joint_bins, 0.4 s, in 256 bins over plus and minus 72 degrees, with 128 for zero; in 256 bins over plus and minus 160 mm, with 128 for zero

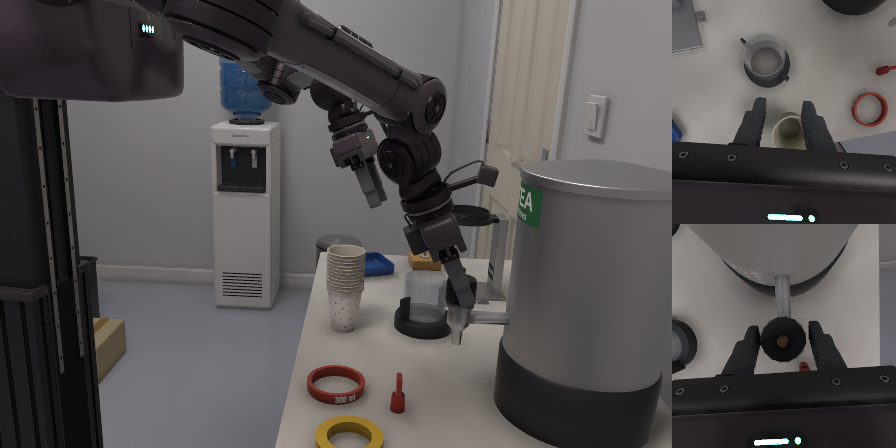R joints 77 22 -101 78 -53 -26 -47, 601 -60 179, 42 6 -91, 12 -99 -1, 50. L joints 39 49 -49 120 -84 -46 -49, 459 167 252, 42 -7 -91, -16 -99 0, 36. Torso joints 900. Base. Camera 528 -835 475, -14 96 -26, 99 15 3

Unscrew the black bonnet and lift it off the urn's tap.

120 96 145 85 88 109 206 115 128 128 128 128 128 128 128 84 128 128 128 128
